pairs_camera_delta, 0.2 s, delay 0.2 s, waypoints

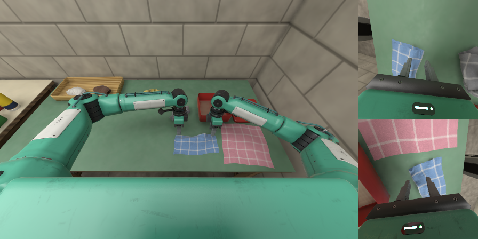R 189 65 688, -1 76 65, -5 65 -76, 43. L -1 61 689, 0 77 63, 0 -63 77, 36. Base. Head 0 54. Camera 661, 0 -58 -81

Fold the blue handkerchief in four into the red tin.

R: position x=-10 y=+4 z=-5 rotation rx=+1.6 ry=+7.2 rz=+7.9 grip=+9 | L: position x=-12 y=-1 z=-4 rotation rx=-0.1 ry=+0.0 rz=+0.0 grip=+3 | base forward=+0 left=-1 turn_left=+0.0
